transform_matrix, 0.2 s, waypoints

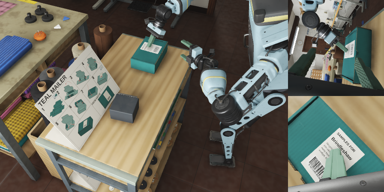R 627 -80 917, 33 38 -87, 75 -66 0, 0. L 422 40 1007, 68 -73 -11, -8 8 -99, 80. Base. Camera 431 1181 1895, 12 -65 -75, -98 -18 0
right matrix: 0.575 0.748 0.330 0.627 0.647 -0.663 0.375 -0.080 0.500 -0.002 -0.866 0.917; gripper: 0.000
left matrix: -0.732 -0.076 0.677 0.422 -0.682 0.081 -0.727 0.040 0.001 -0.994 -0.111 1.007; gripper: 0.080
base: 0.000 0.000 0.000

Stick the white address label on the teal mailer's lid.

right matrix: 0.575 0.749 0.330 0.628 0.648 -0.663 0.376 -0.081 0.500 -0.003 -0.866 0.918
left matrix: -0.734 -0.074 0.675 0.423 -0.679 0.079 -0.729 0.040 0.000 -0.994 -0.108 1.008
